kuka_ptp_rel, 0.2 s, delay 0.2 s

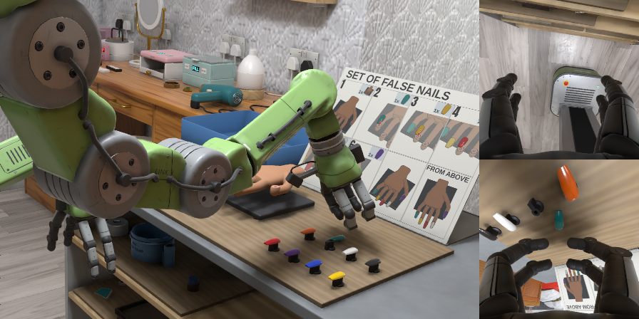R joints -11 29 32 51 128 112 88, 710 -144 806, 37 -20 -91, 45 89 -1, 24, tips 18 -21 130, 18 19 130, -18 19 130, -18 -19 130. L joints 2 -44 59 93 127 139 -139, 340 207 683, -1 0 -100, 11 -99 0, 126, tips 18 74 147, 18 -74 147, -18 -74 147, -18 74 147. Torso joints 563. Base. Camera -178 -838 1246, 63 72 -29, 77 -64 7

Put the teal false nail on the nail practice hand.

R: PTP_REL {A1 0.08, A2 -0.72, A3 -1.39, A4 0.70, A5 1.60, A6 -2.75, A7 1.35}
R: GRIP(24.5)
